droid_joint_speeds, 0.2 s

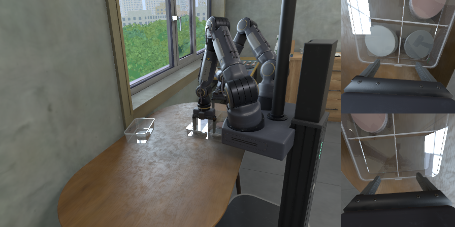R joints 16 43 5 117 -59 27 -60, 388 -254 809, 0 0 -100, 98 21 0, 100. L joints -49 60 -30 124 39 13 -87, 324 61 809, 0 0 -100, -98 -20 0, 100. Torso joints 550. Base. Camera -334 1101 1398, 61 -70 -37, -77 -63 -6

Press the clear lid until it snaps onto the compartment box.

[0.03, -0.14, 0.10, 0.05, 0.11, 0.11, -0.10, 0.09, -0.16, -0.12, -0.12, 0.06, -0.04, 0.13, 0.07, 0.09, -0.002, 0.000, 0.000, 0.00]
